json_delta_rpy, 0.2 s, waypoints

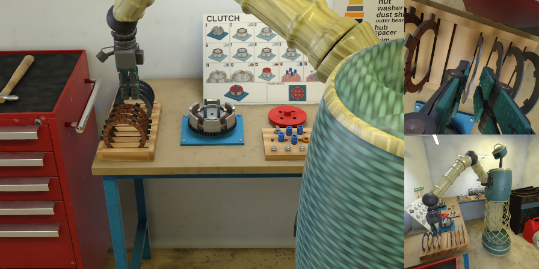R 824 -634 127, -1 0 -100, 32 -95 0, 18. Base. Camera 103 688 895, 30 -80 -53, -94 -34 -3

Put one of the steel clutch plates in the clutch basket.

{"arm": {"position": {"x": -0.2, "y": -0.4, "z": 0.0}, "grip": 0.00}}
